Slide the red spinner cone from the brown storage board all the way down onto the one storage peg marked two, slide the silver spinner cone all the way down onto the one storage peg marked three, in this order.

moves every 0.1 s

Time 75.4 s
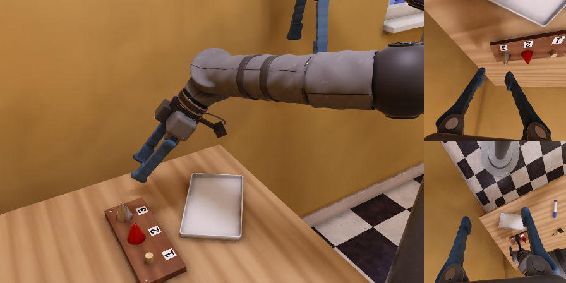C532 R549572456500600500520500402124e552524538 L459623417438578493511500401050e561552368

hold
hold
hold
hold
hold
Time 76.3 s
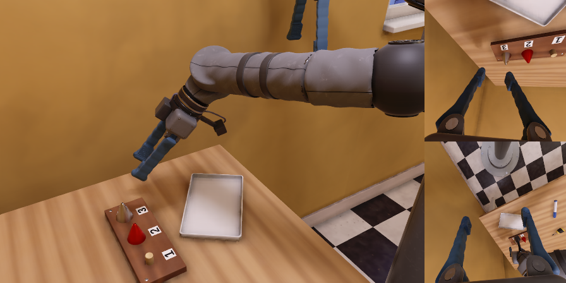C532 R549572456500600500520500402124e553524538 L459622417439579493511500401050e561551369

done
